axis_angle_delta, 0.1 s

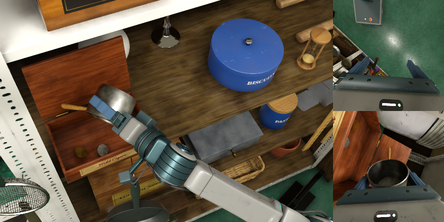R 763 -452 142, 91 -39 -13, 27 34 90, 93. L 451 379 281, 0 0 -100, 0 100 0, 110. Camera 505 -39 905, 15 -51 -85, -94 -35 5

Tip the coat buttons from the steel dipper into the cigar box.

right position: 0.7 1.0 -0.4; rotation: -0.88 0.43 0.20 10.1; gripper: 8.3
left position: 0.0 0.0 0.0
